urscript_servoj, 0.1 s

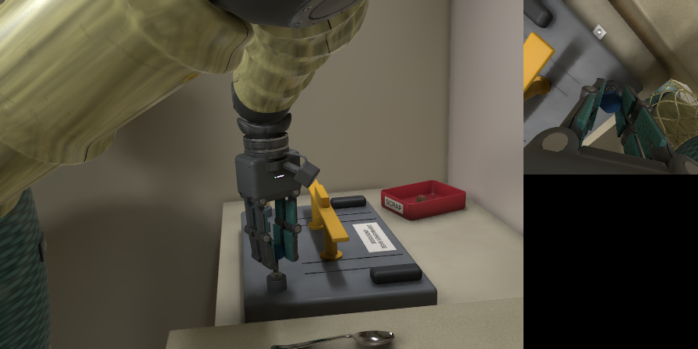R joints 127 43 60 132 -71 -71 -24, 526 -113 66, 0 0 -100, -98 -21 0, 27. Torso joints 560. Base. Camera 306 -788 380, 29 92 -27, 95 -32 -8
servoj([2.2214, 0.7544, 1.0536, 2.3002, -1.2412, -1.2477, -0.4184])
rq_move(194)
set_torso([0.560])
set_base([0.000, 0.000, 0.0000])

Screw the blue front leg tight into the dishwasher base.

servoj([2.2672, 0.7319, 1.0021, 2.2987, -1.2191, -1.2075, 0.0292])
rq_move(255)
set_base([0.000, 0.000, 0.0001])
